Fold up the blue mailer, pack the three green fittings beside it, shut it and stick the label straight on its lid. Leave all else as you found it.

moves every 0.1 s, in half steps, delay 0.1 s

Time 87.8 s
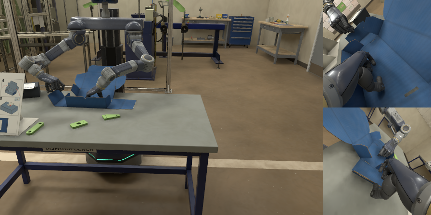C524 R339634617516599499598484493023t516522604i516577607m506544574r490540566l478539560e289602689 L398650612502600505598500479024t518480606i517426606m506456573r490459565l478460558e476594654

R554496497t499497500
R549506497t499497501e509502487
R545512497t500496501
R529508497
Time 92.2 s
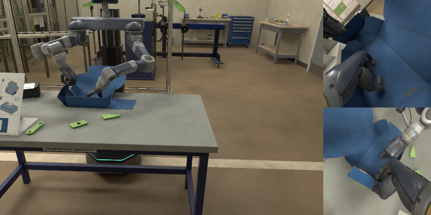C524 R358621614461591512592540497000t517533608i520547607m507544564r490541557l478541552e303577660 L398650612501600505598500479024t518480606i517426606m506456573r490459565l478460558e476594654

R470504502498502474500
R474504502499502481500
Rr500502499
hold
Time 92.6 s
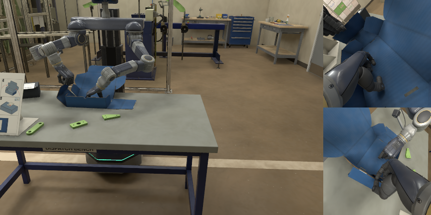C524 R354621614473595512596528495000t517533607i520547606m507545563r490542556l478542551e298581665 L398650612502600505598499479024t518480606i517426606m506456573r490459565l478460558e476594654

hold
hold
Rt500504497i501494495
Rt501503500i500497502m500499503
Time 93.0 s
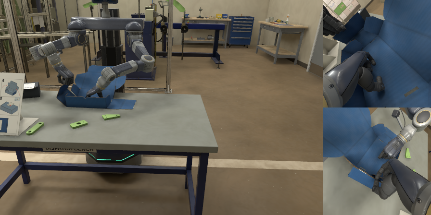C524 R355621614473595512596528495000t517533607i520547606m507545563r490543555l478542551e298581665 L398650612502600505598500479024t518480606i517426606m506456573r490459565l478460558e476594654

Rt502490512i498515516m499496520r500499502l500500501
Rt498472517i500542521m498515550r500498504l500500502
Rt492460513i501549514m498553557r500498507l501499503
Rt494468504i504535502m499558538r500498508l501498507
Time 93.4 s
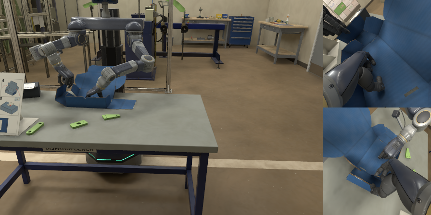C524 R355621614473595512596528496033t517514623i518576627m505547601r490541558l478542552e298581665 L398650612502600505598500479024t518480606i517426606m506456573r490459565l478460558e476594654

Rt501485499i505520496m502540511r500499505l500498504
Rt503493498m502519499r500499503
Rm501511500r500500502l500500502
Rm500507500
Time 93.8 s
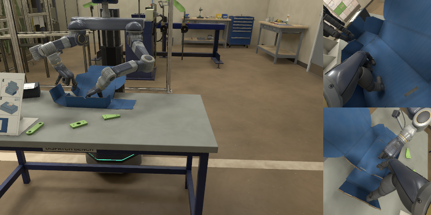C524 R355621614473595512596528496096t515490623i523601626m506602625r490540565l478539557e298581665 L398650612502600505598500479024t518480606i517426606m506456573r490459565l478460558e476594654

hold
Rl501500501
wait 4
Ri500504499
R496492498t500511502i500497500m500495500
R485454499499500497500t500518502i500489500m500488500
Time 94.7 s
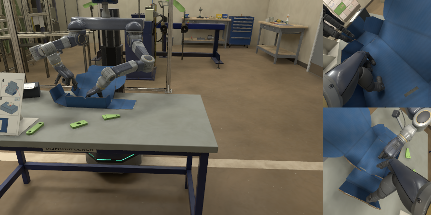C524 R355621614473595512596528495096t515488623i524603625m506606625r490540566l479540559e298581665 L398650612502600505598500479024t518480606i517426606m506456573r490459565l478460558e476594654

R469422499498500492500t500517501i500487500m500487500e478464511 L501518507
R442438499493500476500t500512500i500489500m500488500 L506476510501500503500
R420472496489502460500t500513500i500488500m500488500 L517430516501496503500e536476505
R410496500486504450500t500516500i500488500m500488500 L537402529496488503500i500499501m500500502r500500502l500500501e568466520
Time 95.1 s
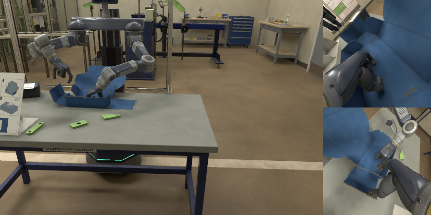C524 R348609613481598509598519495069t515507624i524590625m506592625r490540566l479540559e293577669 L399648613502600506598499479025t517481606i516426607m506456573r490459565l478460558e478594654

R413512501486502450500t500514500i500489500m500488500 L560408550492484502500e589470538
R429542501489502453500t500510500i500488500m500488500 L576426558486484501500
R450572501492502460500t500502500i500489500m500488500 L585446561478488502500
R462598500496500464500t500502500i500494500m500493500 L593476563467492503500
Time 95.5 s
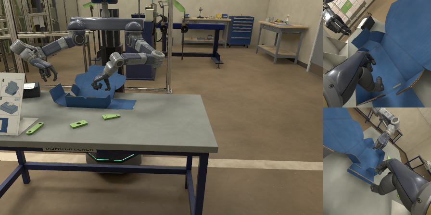C524 R331612612518598500598482493038t515523624i524575626m506577625r490540566l479540559e287591682 L410629621500600499599500489026t517481606i516425608m506457574r490459566l478460559e496587662

R471600503497500471500t500502500i500497500m500495500e522550514 L589500563462496503500e587526626
R486562504499500484500i500498500m500499500r500500499e512526507 L553504542476500503500e548516584
R495520504t501508498i500495499m500497499r500500498l500500499 L517500516
Rt501514496i499493498m500494498r500500497l500500497
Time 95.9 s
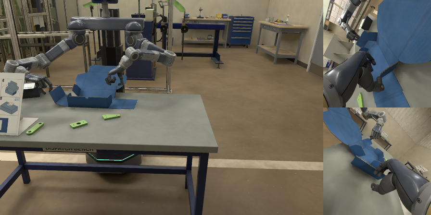C524 R326630613539592498592461493028t515525625i524568626m506569625r490540566l479540559e290602687 L426626632498597476600500493026t517481606i516425608m506456574r490459566l478460559e513591685

R500500500499500502500t500499500i500501500m500499500r500500501l500499501 L500502500501500498500
Rl500500501
Rm500503502r500500502l500500502 L501500503
Rt500497501
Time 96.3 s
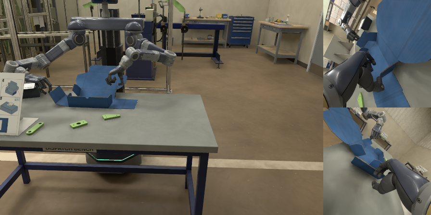C524 R325631612539592497592461493022t515529624i523566625m506566624r490540566l479539559e290602687 L426626632498597476600500493026t517481606i516425608m506456574r490459566l478460559e513591685

hold
R503500504m501501500 L502500501
hold
hold
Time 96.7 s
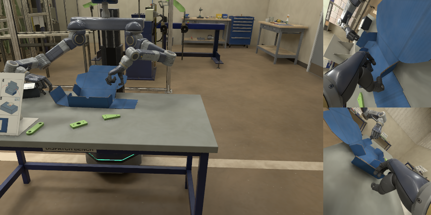C524 R326631613539592497592461493026t515526624i524567625m506568625r490540566l479539560e290602687 L426627632499597476600500493026t517481606i516425608m506456574r490459566l478460559e513591685

R501498503 L503500504i500501500
R499498502 L504506505t500495500i500505500
R495498502 L508514506
R492498502m499499500 L508516506i501505500
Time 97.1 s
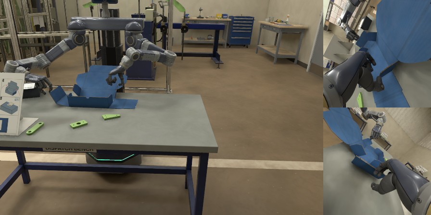C524 R325630613539592497592461493027t515526625i524567625m507568625r490540566l479539560e290602687 L427627632498597476600500493022t517479606i517428608m506456574r490459566l478460559e513591685

R494498503 L508516506499498502500i501505500
R496498503 L509516509i500505500
L509516509t500498500i500505500
Lt501497500i501505500
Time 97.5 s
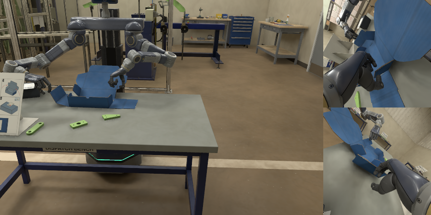C524 R324630613539592497592461493026t515526625i524567625m506567625r490540566l479539560e290602687 L429631634498597476600501494016t517476606i517434608m506456574r490459566l478460559e514594689

L502502501t501496500i501505500
L502500501t501496500i501505500
Lt500496500i500505500
Lt500496500i500505500
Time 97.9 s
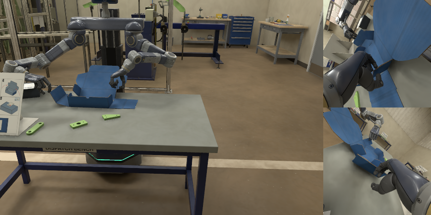C524 R324630613539592497592461493026t515526625i524567625m506567625r490540566l479539560e290602687 L429632634498597476600500494009t518472606i518439608m506457574r490459566l478460559e514595690

Lt500496500i500505500
Lt500496500i501505500
Lt500496500i501505500
Lt500496500i501505500
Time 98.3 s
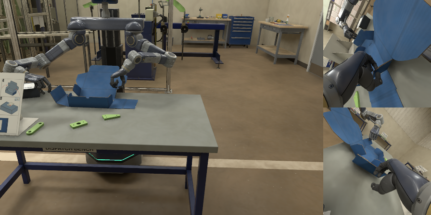C524 R324630613539592497592461493026t515526625i524567625m506567625r490540566l479539560e290602687 L429632634498597476600501494001t517467607i519445608m506457574r490459566l478460559e514595690

Lt500496500
Lt500499498i500503498r500500499
Lt501493495i501507494m500500497r500500497l501500498
Lt501488492i502512491
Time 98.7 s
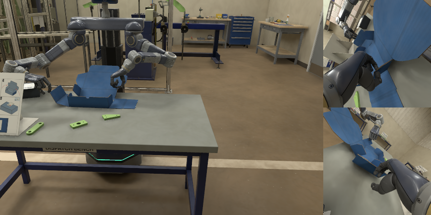C524 R324630613539592497592461493026t515526625i524567625m506567625r490540566l479539560e290602687 L429632634498597476600501494000t517465607i519448608m506457574r490459566l478460559e514595690

Lt502488493i503512492m500500497r499500497l501500497
Lt502488494i503512492m500500497r499500497
Lm500500497r500500497l500500498
Li503512492m500500497r500500497l500500498
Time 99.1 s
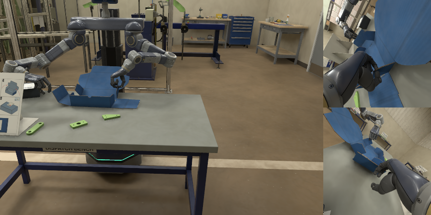C524 R324630613539592497592461493026t515526625i524567625m506567625r490540566l479539560e290602687 L429632634498597476600501494000t518463605i519449607m506456570r490459562l479460556e514595690

Lm500500497l500499498
Lm500500497r500499497l500499498
hold
Lm500500497r500499497l500499498
hold
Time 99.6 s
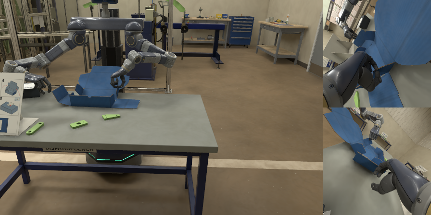C524 R324630613539592497592461493026t515526625i524567625m506567625r490540566l479539560e290602687 L429632634498597476600501494000t517463605i519449607m506456566r490459558l478459553e514595690

L500500500
L495504488505500498500m500499498r500499499l500499499
L493508476510500498500
L489510469513500498500
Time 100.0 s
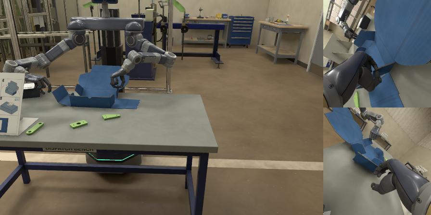C524 R324630613539592497592461493026t515526625i524567625m506567625r490540566l479539560e290602687 L429632633498597477600501494000t517464605i519449607m506456563r490458556l478458551e513594688

L490510468517502498500
L489512469519504499500
L489514469517504498500
L490516472517508498500e469486452
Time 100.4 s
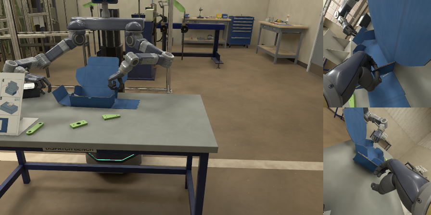C524 R324630613539592497592461493026t515526625i524567625m506567625r490540566l479539560e290602687 L426633626499599489600500492000t517464605i519449607m506455562r490458556l478458551e508593678

L491516475514510499500
L495510484509506500500
hold
hold
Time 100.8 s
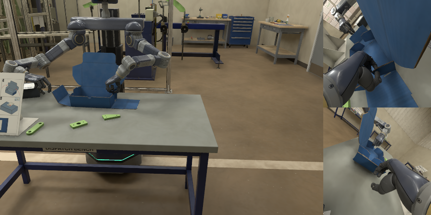C524 R324630613539592497592461493026t515526625i524567625m506567625r490540566l479539560e290602687 L424636621500600500599500487000t517464605i519450607m506455562r490458556l478458551e503591670

hold
hold
R513516505
R528530508
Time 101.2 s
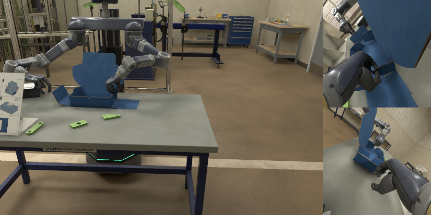C524 R324630613539592497592461493026t515526625i524567625m506567625r490540566l479539560e290602687 L425636621499600500599501487000t517464605i519450607m506455562r490458556l478458551e503591670

R537526506
R541512504
R546496502
R550486499e504504497 L502502501
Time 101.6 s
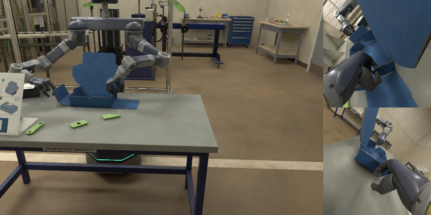C524 R331635614539592497592461493026t515526625i524567625m506567625r490540566l479539560e292606689 L424636621499600500599501487000t517464605i519450607m506455562r490458556l478458551e503591670

R548480498e503500495 L509506500501502498500
R547478498m501501500e505500491 L517512498503506499500
R548478498e507500490 L514516494507508499500
R550478499 L506518489509506500500
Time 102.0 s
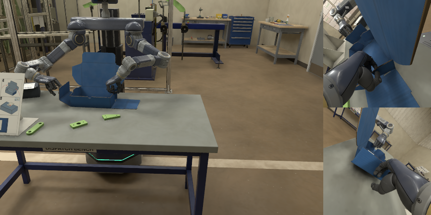C524 R341632613539592497592461493026t515526625i524567625m506567625r490540566l479539560e293607688 L426637621500600501599500485000t518464605i519449607m506455562r490458556l478458551e503591670

R551482498 L499516488509506500500
R551486498 L499516493507504499500
R551490498 L498512495505502498500
R551492498 L500510496504502500500
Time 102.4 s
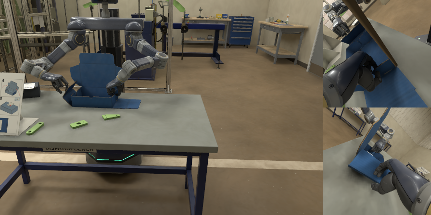C524 R352628612539592497592461493025t515526625i523566625m507567625r490540566l479539560e295607685 L427640619500600508598501481000t518464605i519450607m506455562r490458556l478458551e499591667

R548496498i501503501e509500487
R547500498m499502501e509500487
R542504497i501504501e511502488
R538506497e513504489
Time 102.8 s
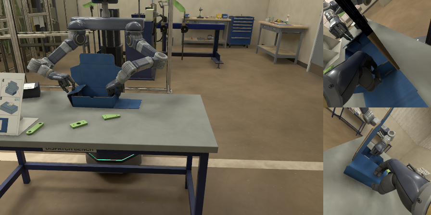C524 R362627612539592497592461493025t515526625i524566625m507567625r490540566l479539560e298608683 L427640618500600510598502480000t518464605i519450607m506455562r490458556l478458551e498591666

R524518497i500501500e509508496
R510534498i500499500e508512502
R500540500
R497538501
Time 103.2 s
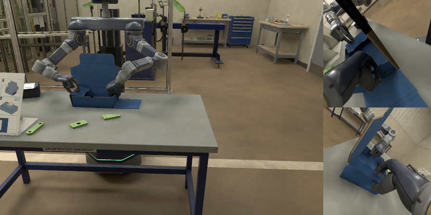C524 R368630611539592497592461493027t515526625i524568626m506569625r490540566l479539560e300609682 L427641618500600510598502480000t518464605i519450607m506455562r490458556l478458551e498592665

R497532501
Ri499497500m501496500
Ri499496499m501494499
hold
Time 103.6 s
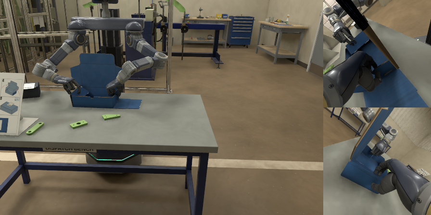C524 R368632611541591496591459493030t515526625i524570626m506572626r490540566l479539560e301611682 L427640618500600509598502480000t518464605i519450607m506455562r490458556l478458551e497591665

R497520501i499495499m500492499
R500502500502498505500m500492499
R503484499502496505500i499495500m500491499
R508482498i499496500m500492498
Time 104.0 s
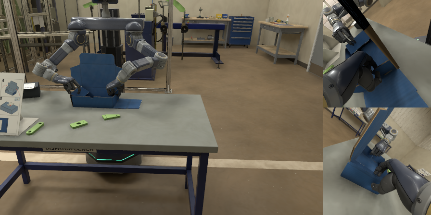C524 R369631611540592498591460494027t515526625i524567625m507569626r490540566l479539560e301611682 L427641618500600509598502480000t518464605i519450607m506455562r490458556l478458551e497592665

R512488499i500498500
R513494500i500502500
R515498501t500505499i501503500m499500500
R511510501t500507499m500502500
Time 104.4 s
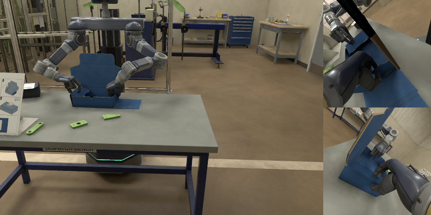C524 R371629611539592498592461494029t514521625i523566625m506563624r490540566l479539560e301609680 L426641618500600509598502480000t518464605i519450607m506455562r490458556l478458551e498592665

R505522503t501509498
R501528503t502509499m500503501e503504504
R501530503t502508499m500502501
R502522501t501504499
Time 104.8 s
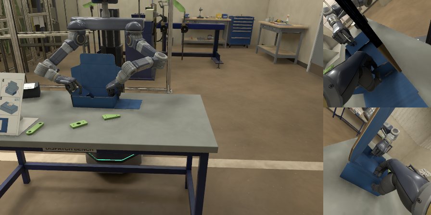C524 R371633611539592498592461495027t514525624i524567625m506567625r490540566l479539560e302610680 L427641618500600509598502480000t518464605i519450607m506455562r490458556l478458551e497591665

Rt501505499i499498500m500496499r500500499l500500499
Rt501506499i499496499m500493498r500500497l500500497
hold
Rt500506499r500500497l501500497
R504512500r500501497l501501498 L504504502501498498500
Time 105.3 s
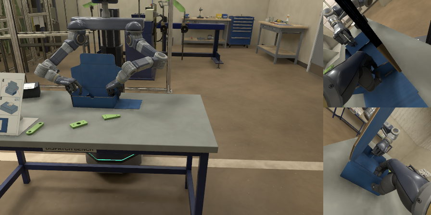C524 R371633611540592498592460495028t515525624i524567625m506569625r490540564l478539557e302610681 L427641618500600509598502480000t518464605i519450607m506455562r490458556l478458551e497591665

R506512497i500498500 L507502504501496498500
L509500505
L509498505
L507496504497500501500
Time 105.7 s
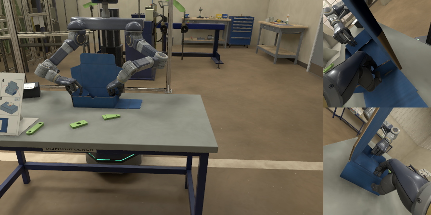C524 R372633610540592498592460495028t514525624i524567625m507568625r490541561l479540555e302610680 L428640618500600510598501482000t518464605i519450607m506455562r490458556l478458551e498591666

L505496503
L502496501
hold
R502514501 L500498500
hold
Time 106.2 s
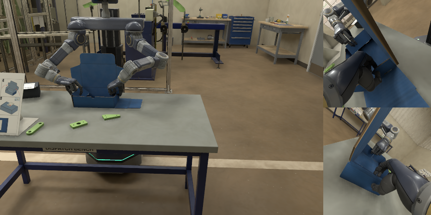C524 R372633610540592498592460495028t514525624i524567625m507568625r490541561l479540555e302610680 L429640618500600509598501482000t518464606i519450607m506455562r490458556l478458551e499591667

hold
hold
L500498500
L500496500
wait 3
R500506500501498503500 L503498504498498499500
R496498498 L504498505498496499500
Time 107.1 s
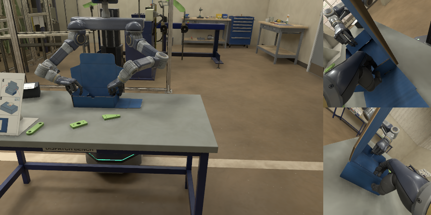C524 R372633610540592498592460495028t514525624i524567625m507568625r490541561l479540555e302610680 L429640618500600509598502482000t518464606i519450607m506455562r490458556l478458551e499591667

R496492498500496500500 L504498505500496500500
R494488499 L503498506500496500500
R496488500
Rr500501499
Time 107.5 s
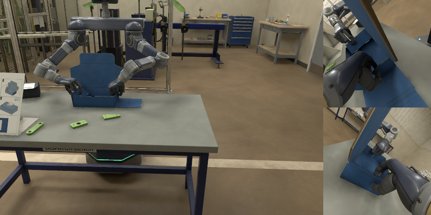C524 R372632610539592499592461497027t514525624i524567625m507568625r490541561l479540555e302609679 L430639619500600508599501485000t518464606i519450607m506455562r490458556l478458551e501592669

Rl500500499
hold
R499500502r500500499
Ri500498500r499500499l500500499
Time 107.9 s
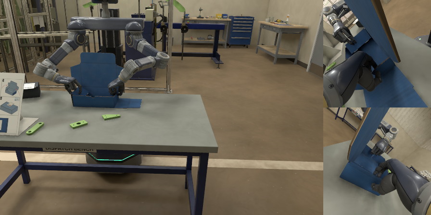C524 R371631610539592499592461497026t514526624i524567625m507566625r490541560l479540554e302609678 L429639619500600508599501485000t518464606i519450607m506455562r490458556l478458551e501592669

R498500504r499501498 L501502503
hold
Rl500500499
Rt500504500i500499500m499497500
Rt500503500m500498500r500500501l501500500
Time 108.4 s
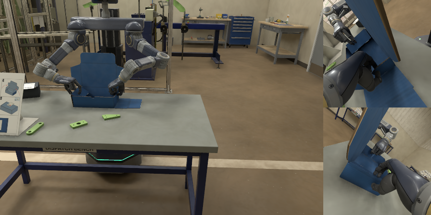C524 R371631610539592499592461497025t514526624i524566625m507566625r490542559l478541553e302609679 L430639619500600508599501485000t518464606i519450607m506455562r490458556l478458551e501592669

Rt500502500i500501500r500499502l501500502 Lt500487493r499499500
R502502501499498502500m500499500r500499503
R505506498l500499503
R508510498500498500500t501502500r500499502
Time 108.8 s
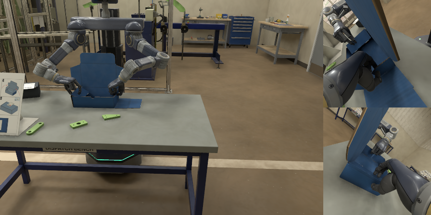C524 R371631610539592499592461497026t514525625i524567625m507566625r490541560l479540555e302609679 L429639619500600508599501485000t518464606i519449607m506455562r490457556l478458551e501592669

R507512499500498500500m500499500r500499502l500499502
R506514501
R504516500r500500502l501500501
R502514501l501500501
